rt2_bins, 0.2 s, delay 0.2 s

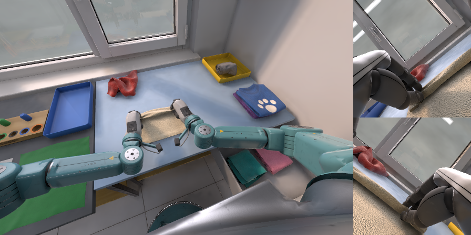R 567 -142 736, 67 11 -73, 74 4 68, 2, tips 15 35 125, 21 52 126, 3 52 126. L 568 21 738, 67 -11 -74, -74 4 -68, 0, tips 16 -37 124, 21 -53 126, 5 -50 126. Base. Head -20 54. Camera 203 -25 1204, 55 -20 -81, -34 -94 0

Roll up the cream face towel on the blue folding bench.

0 128 128 128 127 133 127 255 128 128 128 128 128 128 128 128 128 127 128 127 129 133 129 255 128 128 128 128 128 128 128 128 128 128 128 128 128 128
